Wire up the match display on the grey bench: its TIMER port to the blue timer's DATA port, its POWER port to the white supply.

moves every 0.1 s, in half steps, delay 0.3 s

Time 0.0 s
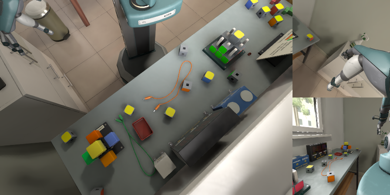C575 R406592323501600500425500433096t515488623i521606624m504606625e488515403

hold
Rm500498500
Ri498500500m500481499
Ri496500500m500456485
Ri495500500m501444462
Rm502458456
Ri498500500m502481468
Rm501496486
Rm501499493
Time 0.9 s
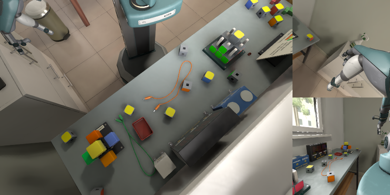C575 R406592323501600500425500433076t515488623i517605624m505553600e488515403

Rt500501500i499499500m500500495
R515506489498498500500t500511501i499489501
R540518471494494500500t500514501
R560528455490490501500t500515501i500486501
R574534446488488501500t500513500i500487500
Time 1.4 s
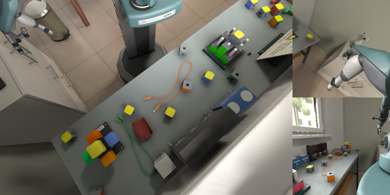C575 R407592323501600499425500433070t515489623i515604624m506544575e488515403

R579536441488488499500t500506501i501493501
R581536439488488499500t501520499i502481499m500500498
R585538437486486499500t500506500i500494500m500500499
R585538437486486497500t501519497i501481497m500500498
R585538437486486497500t499494500i499507500m500500501
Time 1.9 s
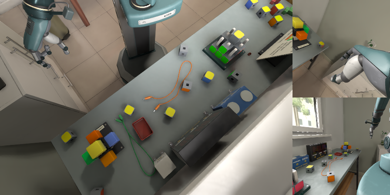C575 R424600310500600490432493427042t515508625i515585626m506544574e491515403

R585538435486486497500
R585538437486488495500t499489501m500500502
R585538437487488493500
R585538437488488495500
R585538437486488495500
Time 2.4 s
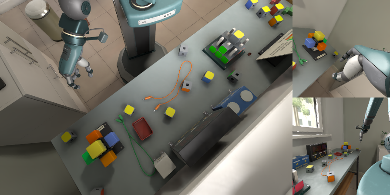C575 R446610293504597478442484420033t515514624i515580625m506544574e490516397

R585538437485488493500
R583538437487488493500
R583538437487488491500
R583538439487490491500
R583540439487490491500
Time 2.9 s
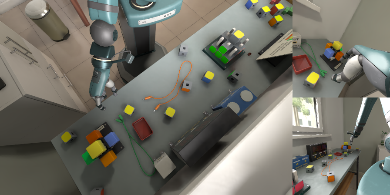C575 R468621276512594467451477416037t515511625i515582625m506544574e489519383

R583538437487490491500
R579536439489492489500
R576534444489492489500
R564530453491494493500
R549524464494494495500
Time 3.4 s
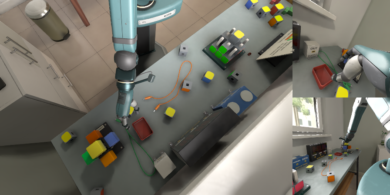C575 R491631259523588459457472414037t515511625i515582625m506544574e492527366

R530514477496498496500
R513506491
R504500498498500498500
hold
hold
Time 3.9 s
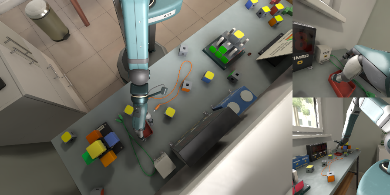C575 R504637249530584456459469414037t515511625i515582625m506544574e497536355

R500510500
R502526498
R502536498
R502540498
R502536500
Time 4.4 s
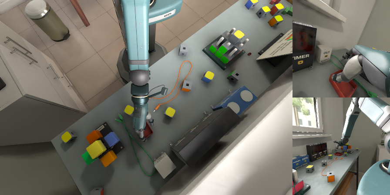C575 R504639248531584455459469414037t515511625i515582625m506544574e497536354

R500530498
R494520497
R486508495500502500500
R480500496500504500500
R478498496
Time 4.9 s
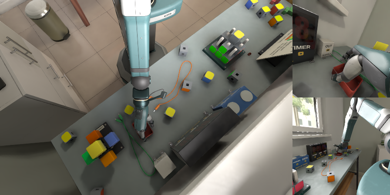C575 R504648248531584455459469414037t515511625i515582625m506544574e497542348

R477500494500504500500
R479500494i500501500
R486488499500502500500t500499500
R494466504
R488458523504500502500i500501500
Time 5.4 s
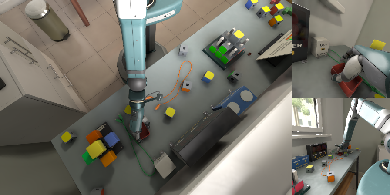C575 R499649246529584454456469416037t515511625i515582625m506544574e495543347

R474466546508502505500
R463476563510504505500
R458486570510506505500
R456492572512506505500
R455492568512506505500
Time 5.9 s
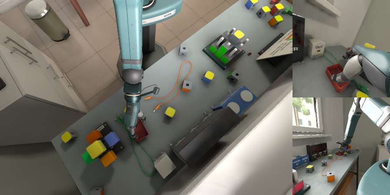C575 R494641253526586457455471415039t515510625i515584625m506544574e494536354

R461492559510506505500
R470496549508504503500
R478498530506502501500
hold
R496500502502500500500
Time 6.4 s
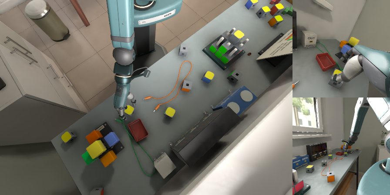C575 R483638272521591464452477415039t515510625i515584625m506544574e491527366

hold
hold
hold
R502524498
R502546496t500504500i500495500
R502550496
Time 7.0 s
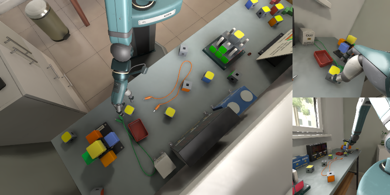C575 R481638274520592466451479415039t515510625i515584625m506544574e490526369

R502540498t500504500i500495500
R502522500t500503500i500495500
Rt500503500i500495500
R500500500t500503500i500495500
Rt500504500i500495500
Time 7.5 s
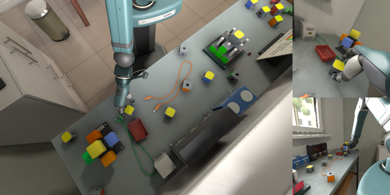C575 R481648274520592466451479415033t515514625i515579625m506544574e489531362

Rt500504500i500495500
Rt500505500i500495500
Rt500505500i500499500
Rt500503499i500497499
R502500500t501506499i501493499m500500498
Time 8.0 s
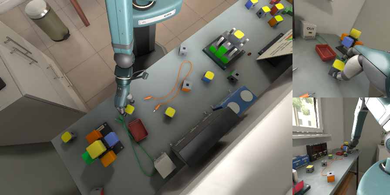C575 R481649274520592466451479415024t515518625i515572626m506544574e489531361

R512500505500498500500t501510498i501488498m500500497
R523500510500494500500i501489498m500500497
R529500514500494500500t501511498i501489498m500500497
R527500512500494500500t501508499i501492499
R517500507t500503500i500497500m500500501
Rt500498500i500501500
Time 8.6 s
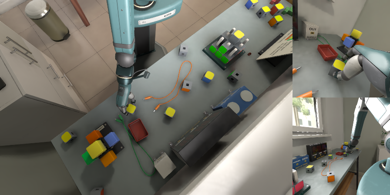C575 R484649275521592466453479414022t515520624i515570625m506544572e490531361

Rt500496500i500503500
Rt500495500i500505500
Rt500490500i500511500m500500501
Rt500493500i500509500m500500502
Rt500497500
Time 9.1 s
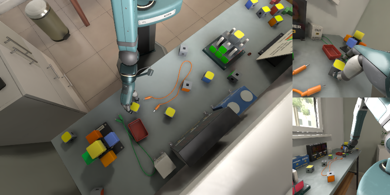C575 R487649276521592467455479413025t515518624i515572626m506544572e491530362

hold
hold
R500496500
R500482502
R498468502
R490464499500504496500
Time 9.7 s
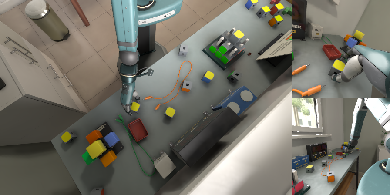C575 R487649276521592467455479413037t515511624i515582626m506544574e491530362

R481468492497510492500t500507500i500495500
R471480486495514488500t500513500i500489500
R464492483495518486500t500513500i500488500
R460500483495520484500t500511500i500486500
R460502483495520484500t500509500i500493500
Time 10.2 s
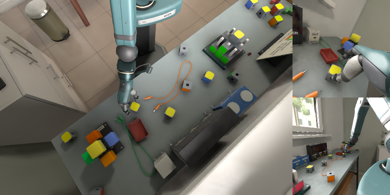C575 R486642276523591465452480415035t515512624i515581626m506544574e491527367

R460504483493518487500t500503500i500493500
R460502481493518487500t500504500
R460502483493518485500t500503499i500494498
R461502485493518485500t500502500i500499500
R460502483493518487500i500501500
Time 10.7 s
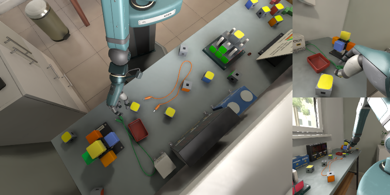C575 R476641271528585456435483426011t515528625i515566626m506544574e487529364

R465504485493516489500
R479500492495510492500
R492500499
hold
hold
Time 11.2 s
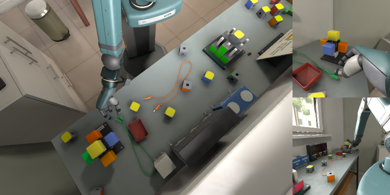C575 R466641265531578446422489439008t515530625i516563626m506544574e483532361

R507516511t500502499i500498499
R514532521t500505499i500495499m500500499
R516542521498500498500t500501500i500499500m500500501
R513544515t500503499i500498499m500500499
R512540501498498500500t500502499i500498499m500500497
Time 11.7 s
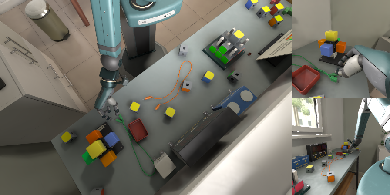C575 R466642266532577445421490440008t515531624i516563625m506544574e483533360

R513532487500496500500t500503500i500497500m500500501
R512520481i500499501
R511508483500498500500t500499500i500502500m500500502
R507504489500498500500t499499500i500499499m500500498
Rt499501500i501496499m500500497
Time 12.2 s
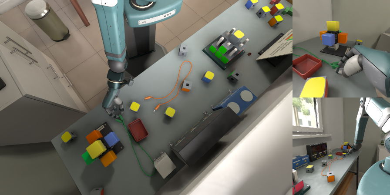C575 R469653268533576444421489439002t515535623i516559624m506544572e482539353

Rm500500497
Rm500500497
Rt498501500i500497499m500500497
hold
Rm500500498
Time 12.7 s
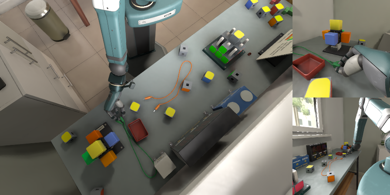C575 R471654266534576445422489438000t516536624i516559625m506544572e483540352

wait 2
R495500512500502500500
R488496525500504500500
R482496530500504500500
R478500530500506500500
R478502528500506500500
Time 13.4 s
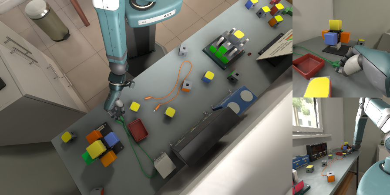C575 R470654267533576444422490439000t516536624i516559625m507544568e483539352

R480504526500504500500
R487504515t500501500i500499500
Rt499499500i500501500
R498502500500500500500t499496500i500503500
Rt498495500i500504500
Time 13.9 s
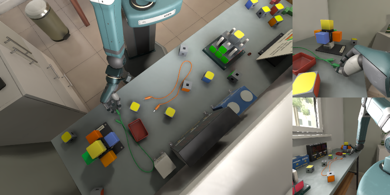C575 R465653274531576443419489442000t516536624i516558625m507544568e480537355

hold
Ri500501500
Rt498496501
Rt497496501
Rt497495501
hold
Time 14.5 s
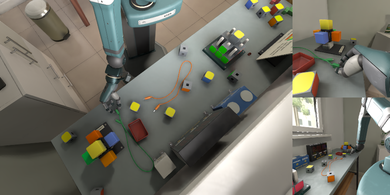C575 R465653275530576442419489443005t516533624i516562625m507544568e480537355

R504502496t497495500
R505502492502498500500t496495500
R507502489t497495501
R507502489500498500500t497495501
R505504494
hold
R502504498t498497501
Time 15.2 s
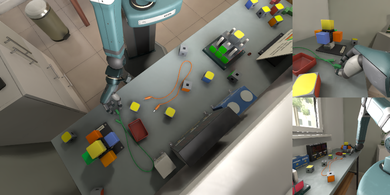C575 R466653273531576443419490442008t514531624i516562625m507544568e481537355

hold
Rt500502501i500497501m500500506
R502508496t501504500
R503512492500498500500t501505500i500496500
Rt499505500i500494500
Ri501494500
R500506498t497500500i500496499
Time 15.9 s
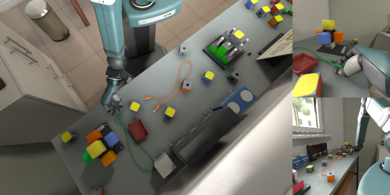C575 R466653272532576443420490441005t516532624i516560626m507544572e481538355

Rt497501499i501496498m500500498
Rm500500497
Rm500500497
Rm500500497
hold
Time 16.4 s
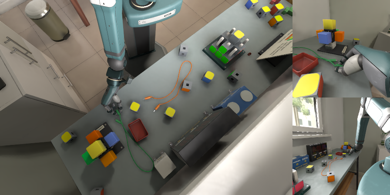C575 R467654272532576443420490441000t518536624i516558626m507544574e481538354

hold
R498502500511492509500
R496500500520484518500
R496500500524482520500
R496500500524480520500
R498500498522478522500
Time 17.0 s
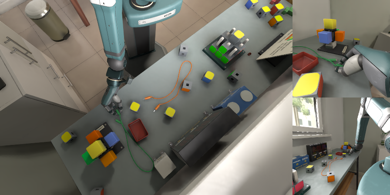C575 R467654272531579446421489439000t519536624i516558626m507544570e481538355

R498500498520476522500
R498502500518476523500m500500499
R498502500516476523500
R500502500514474521500
R500502498514474523500
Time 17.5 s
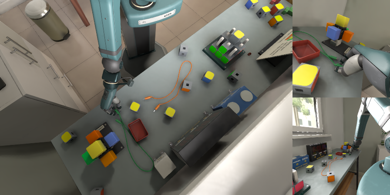C575 R466654272522592469437489423000t519536624i516558626m507544570e482535358

R500504498512474523500
R500504500510474523500
R500504500508472523500
R500504500508472523500
R498504500506472524500
